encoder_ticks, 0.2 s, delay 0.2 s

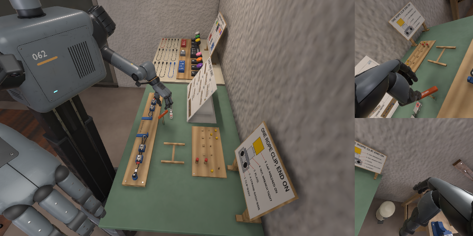R joints 27 50 8 138 55 -115 40, 476 -282 532, 0 0 -100, 100 0 0, 96, tips 17 -13 122, 29 106 123, 6 107 125, -18 107 121. L joints -64 27 3 139 25 -37 0, 235 365 155, 1 1 -100, -100 2 -1, 27, tips 17 -25 124, 25 -68 125, 6 -69 125, -13 -40 67. Torso joints 862. Base. Camera 671 -299 794, -34 65 -68, 88 47 2
2352,2622,2135,3614,2672,737,2503,96,17,-13,122,29,106,123,6,107,125,-18,107,121,1317,2360,2083,3634,2330,1632,2047,27,17,-25,124,25,-68,125,6,-69,125,-13,-40,67,862,0,0,2048

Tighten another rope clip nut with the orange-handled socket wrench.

2350,2622,2137,3614,2672,737,2501,96,17,-13,122,29,106,124,6,107,125,-18,107,121,1330,2477,2083,3573,2453,1703,1958,30,17,-24,124,25,-69,125,6,-70,125,-13,-40,67,863,0,0,2048
